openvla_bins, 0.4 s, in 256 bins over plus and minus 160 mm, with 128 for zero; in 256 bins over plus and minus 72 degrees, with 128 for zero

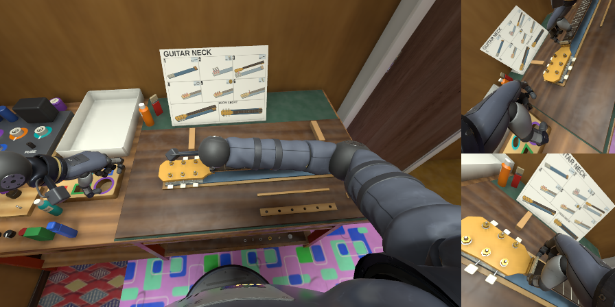R -61 27 664, 0 59 81, -8 -81 58, 26, tips 16 16 124, 15 69 125, 7 45 63, -10 43 56, -22 42 51. L -340 80 558, -1 59 81, -51 69 -51, 37, tips 15 -11 113, 15 -82 113, 7 -44 74, -10 -40 66, -22 -39 60. Base. Head -9 54. Camera 1492, 0 -59 -81

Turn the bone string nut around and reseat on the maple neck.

129 129 131 128 128 128 28 127 129 128 128 128 128 128 128 128 128 128 128 128 128 128 128 128 128 128 128 128 97 128 128 128 128 128 128 128 128 128 128 128 128 128 128 128 128 128 128 128 128
